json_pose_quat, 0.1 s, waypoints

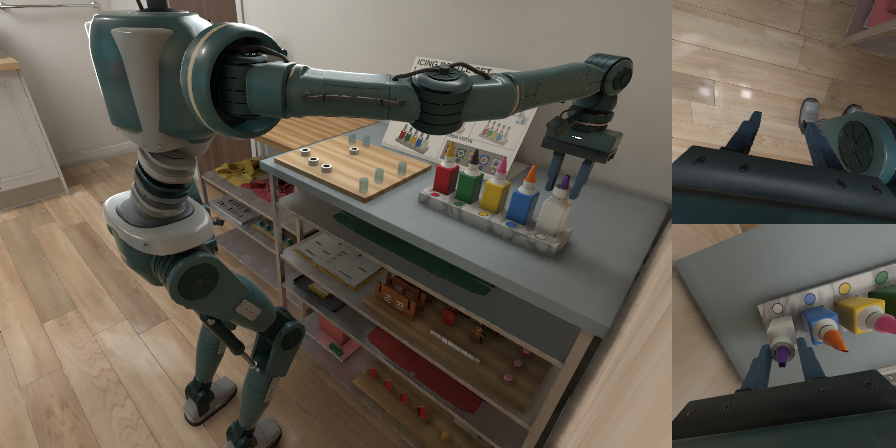R 474 -642 984, -1 0 -100, 7 100 0, 35. L 144 290 462, -1 0 -100, -1 -100 0, 61. Base. Camera -311 -790 1309, 61 59 -53, 70 -71 1
{"right": {"position": [0.474, -0.642, 0.984], "rotation": [0.006, -0.036, -0.999, 0.002], "gripper": 0.035}, "left": {"position": [0.144, 0.290, 0.462], "rotation": [0.002, 1.000, -0.004, -0.006], "gripper": 0.061}, "base": [0.000, 0.000, 0.000]}

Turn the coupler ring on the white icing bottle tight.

{"right": {"position": [0.474, -0.642, 0.985], "rotation": [0.006, -0.037, -0.999, 0.001]}, "left": {"position": [0.143, 0.289, 0.462], "rotation": [0.000, 1.000, 0.001, 0.000]}, "base": [0.001, 0.001, -0.001]}
